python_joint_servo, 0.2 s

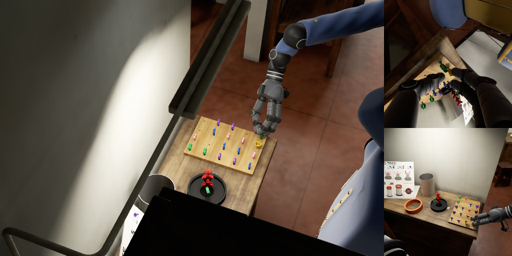R joints 113 79 -118 129 -49 35 6, 508 -258 51, -14 73 -67, -77 35 54, 12, tips 0 -18 177, 15 16 178, -15 16 178. Torso joints 598. Camera 110 1013 1655, 30 -56 -78, -87 -49 2
arm.servo_j([1.968, 1.380, -2.067, 2.256, -0.850, 0.613, 0.101])
arm.gripper.move(0.012)
arm.move_thumb(0.000, -0.018, 0.177)
arm.move_index(0.015, 0.016, 0.178)
arm.move_middle(-0.015, 0.016, 0.178)
torso.move(0.598)

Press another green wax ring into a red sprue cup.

arm.servo_j([1.947, 1.379, -2.075, 2.253, -0.835, 0.595, 0.090])
arm.gripper.move(0.014)
arm.move_index(0.015, 0.017, 0.178)
arm.move_middle(-0.015, 0.018, 0.178)
